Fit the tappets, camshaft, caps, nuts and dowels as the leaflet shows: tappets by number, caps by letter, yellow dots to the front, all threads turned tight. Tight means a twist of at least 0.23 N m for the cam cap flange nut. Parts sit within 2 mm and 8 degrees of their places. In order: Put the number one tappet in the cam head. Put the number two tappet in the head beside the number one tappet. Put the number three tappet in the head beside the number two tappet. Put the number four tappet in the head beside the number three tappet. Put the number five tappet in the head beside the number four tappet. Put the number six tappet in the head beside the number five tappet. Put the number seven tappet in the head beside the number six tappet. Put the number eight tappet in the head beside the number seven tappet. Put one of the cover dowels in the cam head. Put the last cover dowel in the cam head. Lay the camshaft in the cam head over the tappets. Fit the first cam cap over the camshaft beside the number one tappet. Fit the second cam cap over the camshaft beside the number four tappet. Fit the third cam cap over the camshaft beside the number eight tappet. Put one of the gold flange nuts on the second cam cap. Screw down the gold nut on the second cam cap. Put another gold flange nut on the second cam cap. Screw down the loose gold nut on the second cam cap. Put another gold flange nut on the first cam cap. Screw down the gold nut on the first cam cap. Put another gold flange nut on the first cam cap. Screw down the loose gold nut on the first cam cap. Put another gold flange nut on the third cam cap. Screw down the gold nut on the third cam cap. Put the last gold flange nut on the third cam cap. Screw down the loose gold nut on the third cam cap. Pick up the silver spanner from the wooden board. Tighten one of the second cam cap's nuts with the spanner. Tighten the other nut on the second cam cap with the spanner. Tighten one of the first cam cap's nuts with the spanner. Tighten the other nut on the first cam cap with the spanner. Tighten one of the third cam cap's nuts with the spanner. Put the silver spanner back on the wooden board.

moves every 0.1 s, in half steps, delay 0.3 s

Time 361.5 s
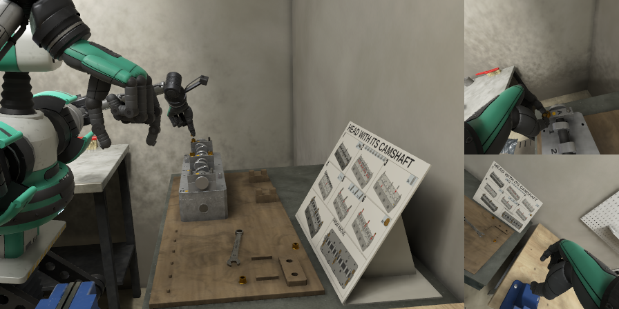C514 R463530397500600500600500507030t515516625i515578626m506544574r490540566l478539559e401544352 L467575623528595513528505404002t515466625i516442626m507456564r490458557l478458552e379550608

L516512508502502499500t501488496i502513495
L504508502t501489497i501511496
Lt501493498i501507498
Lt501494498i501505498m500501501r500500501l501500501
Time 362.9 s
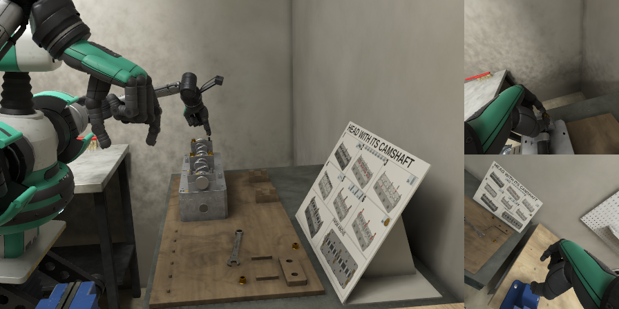C514 R463530397500600500600500507030t515516625i515578626m506544574r490540566l478539559e401544352 L476577626529595513526505403002t516466624i516442625m507456565r490458558l478460553e385548608

L500504500500494500500
L500502500500502500500
L500502500500512500500
L497504500500508500500
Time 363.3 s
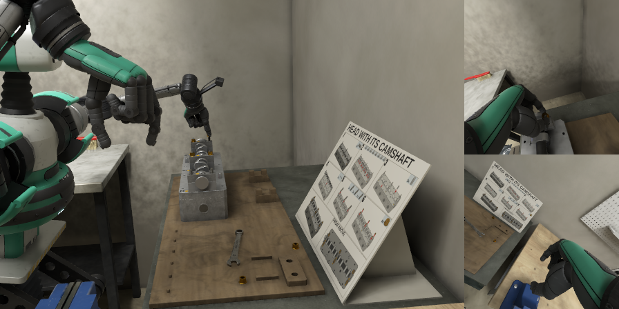C514 R463530397500600500600500507030t515516625i515578626m506544574r490540566l478539559e401544352 L476578626528595513527505404002t516466624i516442625m507456565r490458558l478460553e386548608

L497506500499498498500
hold
hold
hold
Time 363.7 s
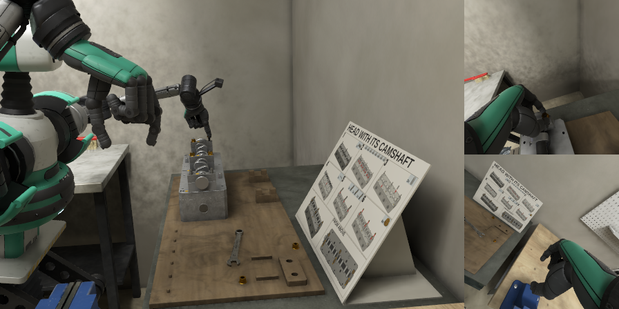C514 R463530397500600500600500507030t515516625i515578626m506544574r490540566l478539559e401544352 L475579626529595512523505403002t516466624i516442625m507456565r490458558l478460553e384549608

hold
L500502500
L500506500
L500508500
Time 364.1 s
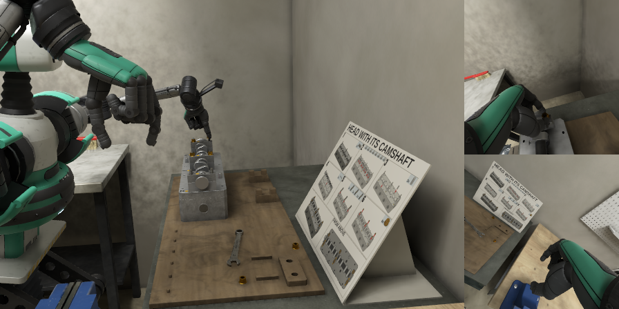C514 R463530397500600500600500507030t515516625i515578626m506544574r490540566l478539559e401544352 L476580626529595512525504403002t516466624i516442625m507456565r490458558l478460553e384549608

L498506501500506500500
L500504503500544500500
L499502506500586500500e411526496
Re500500500 L498500507500612500500i501507498
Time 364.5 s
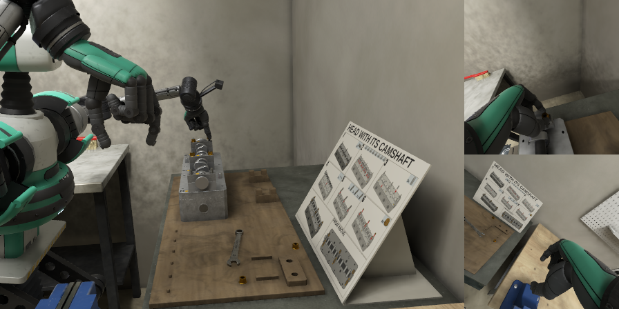C514 R463530397500600500600500507030t515516625i515578626m506544574r490540566l478539559e401544352 L476581626529595512525504403002t516466624i516442625m507456565r490458558l478460553e384549608

Re499498498 L499500506499616498500t500493498i501509498e415534485
L504498505500612497500t499492498i501510497m500499499r500499499l501499499
L505500504500606497500t499490497i502512496m500499498r500499498
L502498503502574496500t499489497i502514495l500499499
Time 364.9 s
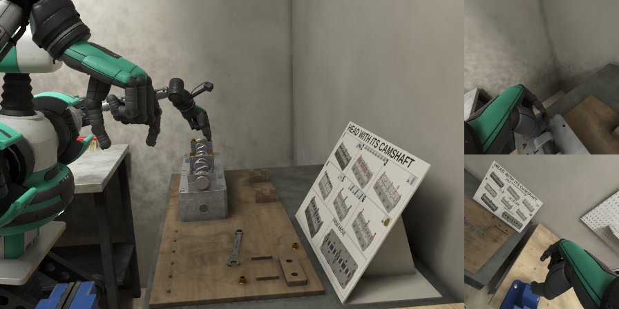C514 R463530397500600500600500507030t515516625i515578626m506544574r490540566l478539559e401544352 L476581626530595494467504406002t517465624i516441625m507456565r490458558l478460553e367554606

L501496502499536496500t500488497
Lt500489497i502513496m500500499l500500499
Lt500493498i502509497r500500499
L502498499502498499500t500496498i501506498
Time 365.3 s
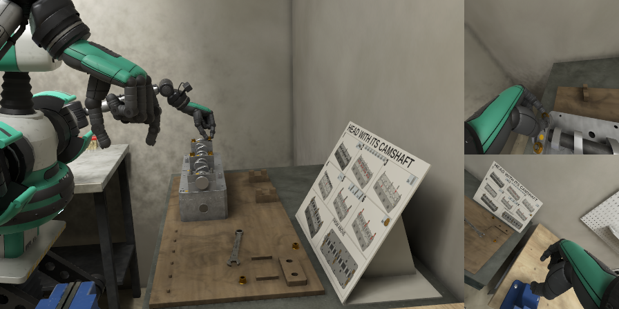C514 R463530397500600500600500507030t515516625i515578626m506544574r490540566l478539559e401544352 L476581627522595478419505442001t516465624i516442625m507455564r490457557l478458552e364555606

L502500496510484510500t500498499i501503499r499500500
L501498492522462521500t500499500i499500500r500500501l500500501
L503496490529446531500t500500501i500499500m500500501
L507496492530440532500t500502500i499499500
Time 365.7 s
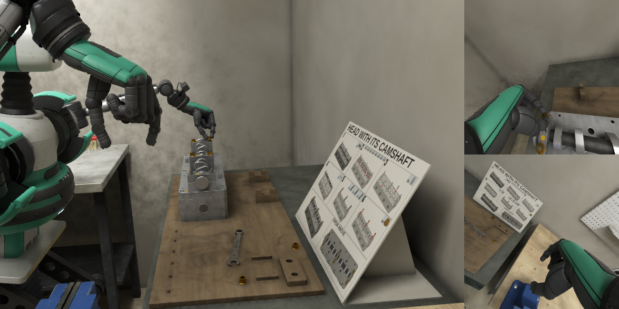C514 R463530397500600500600500507030t515516625i515578626m506544574r490540566l478539559e401544352 L476581627521596480420505440003t516466624i516442626m507455563r490457556l478459551e365555606

L505496496522456526500t500503500i500499500
L502498499513478513500t501503499i500498499
hold
Lt500501500m500500502r500501501l500501501
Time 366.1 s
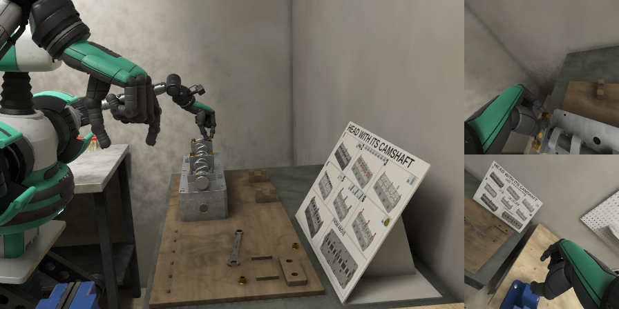C514 R464530397500600500600500507030t515516625i515578626m506544574r490540566l478539559e401544352 L476581626505600503444505417006t516468625i515439626m507455564r490457557l478458552e376550608

Lt499500500m499501508r500503509l501502506
L502502499t499496500i500503500m499501510l501502508
hold
L500502500t499496500i500503500
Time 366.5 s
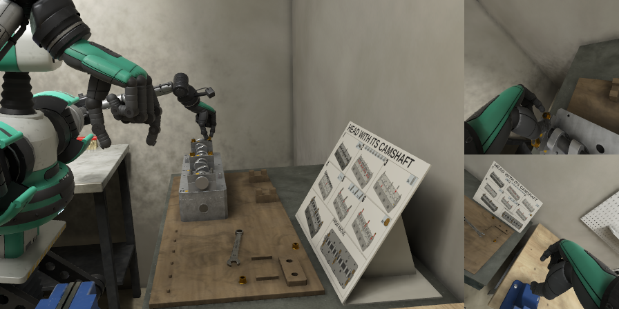C514 R463530397500600500600500507030t515516625i515578626m506544574r490540566l478539559e401544352 L476581626503600505447506416008t516469624i516437625m507456567r490459560l478460554e377550608

L500502500t499501500i500504500
L500502500498530501500t500497499i500503499
L500502500498572501500t501492497i501507497m500500497r500499498l500500498
L498500501499600498500t502487496i502511496r500500497l501500497e448518495
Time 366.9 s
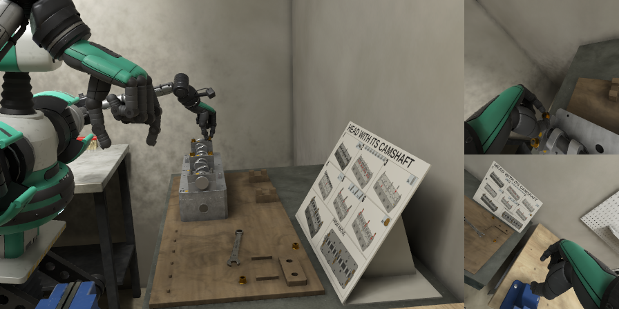C514 R463530397500600500600500507030t515516625i515578626m506544574r490540566l478539559e401544352 L476581626503600505447506416004t515467624i516439625m506456574r490460566l479461560e377550608

L496498501499608498500t501489497m500500497r500500497
L498498501499610498500m500500497r500500497l501499497
L501498502500610497500t500492497i502511496m500500497r500500497
L501498502499610496500m500500497r500500497l500500498
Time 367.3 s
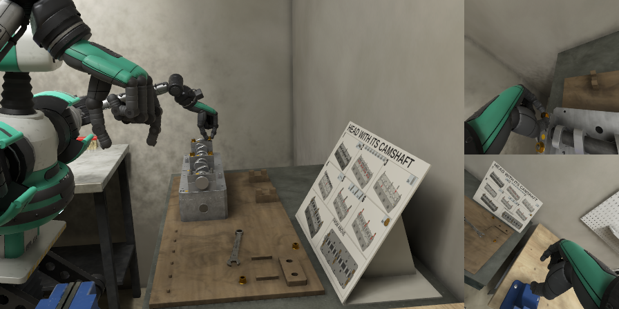C514 R463530397500600500600500507030t515516625i515578626m506544574r490540566l478539559e402544352 L476582626504600502413505451001t516464623i516441625m506456572r490460564l479461558e370553607

L500498500499610498500m500500497r500500497l500500498
L500498500499608498500
L502498499499608498500m500500497r500499497l500499498e606468499
L502496499500578497500
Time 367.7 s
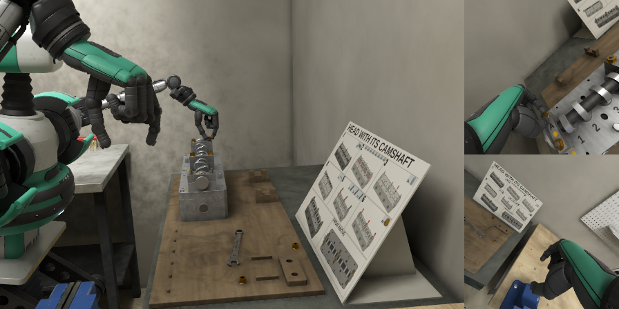C514 R463530397500600500600500507030t515516625i515578626m506544574r490540566l478539559e402544352 L476582626504600499406504534001t516464623i516441625m506456568r491460560l479460554e377551608

L502496499500538497500t499490497m500500497l500499498
L499498498i501508497r499499499
Lt499491498i501506498m500499498l500499499
Lt499496499i500502500r499498499
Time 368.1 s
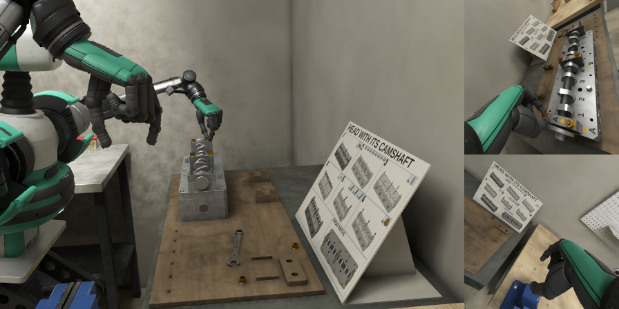C514 R464530397500600500600500507030t515516625i515578626m506544574r490540566l478539559e401543352 L476581626504600496436506576002t516466624i516442624m506456565r491459557l479459552e392546607

Lm500500501r500499500l500500501
L500498500501486502500t500497499i500502499
L500498500501444502500t500499500i500501499m500500501r500501500l500501500
L500496500501404502500t501500500i500500499m500500499l500500499
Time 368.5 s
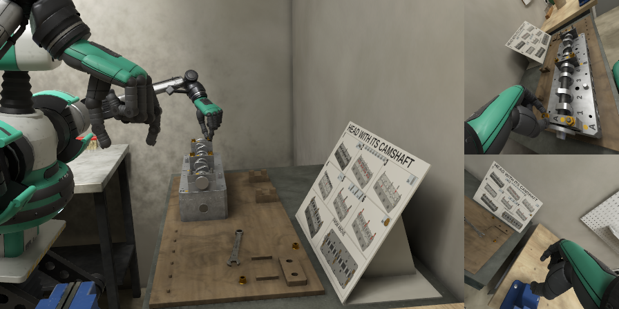C514 R463530397500600500600500507030t515516625i515578626m506544574r490540566l478539559e401543352 L476581626504600496437506577003t515466624i516441625m506455563r490458556l478458551e392546607

L497496500500386500500t500501500i500499500
L497498500499386498500i500499500
L499498498500388497500
L499500498502390499500e465506497
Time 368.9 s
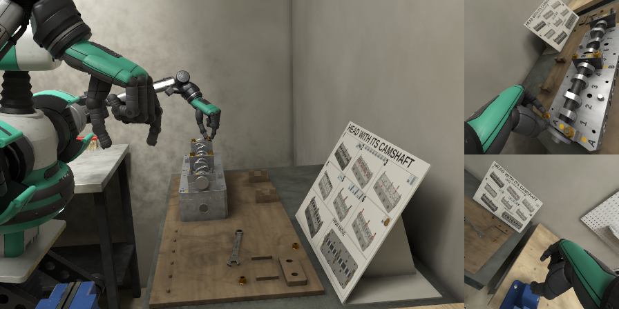C514 R463530397500600500600500507030t515516625i515578626m506544574r490540566l478539559e401543352 L476581626504600499406504533005t515468624i516440625m506455563r490459556l478458551e377550608

L500500500500390500500
L500500500500388500500
L500500500501384502500
L502500499501380502500
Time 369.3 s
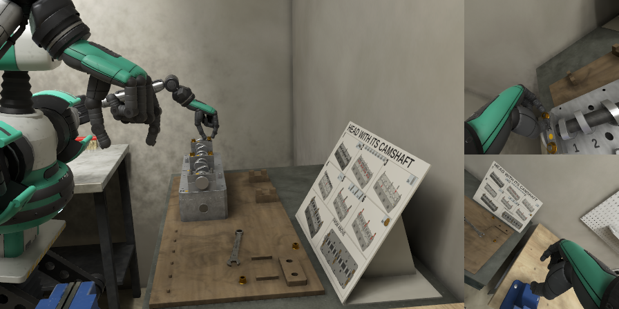C514 R463530397500600500600500507030t515516625i515578626m506544574r490540566l478539559e401543352 L476581626505600502414505450006t515468624i516439625m506455563r490459556l478458551e369551607

L501500502501378502500
L500500500502382503500
L500500500502416503500t500501500m500500501r500500501l501500501
Lt500502500i500499500m500501505r500500503l500500501
